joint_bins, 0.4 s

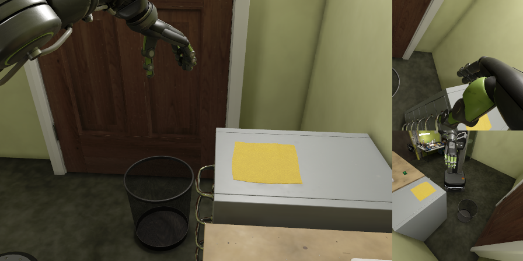R joints 137 36 51 93 96 58 -124, 580 -95 808, 0 0 -100, 100 -8 0, 73, tips 16 6 113, 25 96 111, 6 94 114, -11 93 111, -29 92 93. Torso joints 503. Camera 143 -691 1103, 56 63 -54, 75 -66 1

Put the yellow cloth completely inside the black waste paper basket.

106 143 116 96 124 111 102 196 128 133 128 128 127 128 128 127 128 128 128 128 128 128 129 128
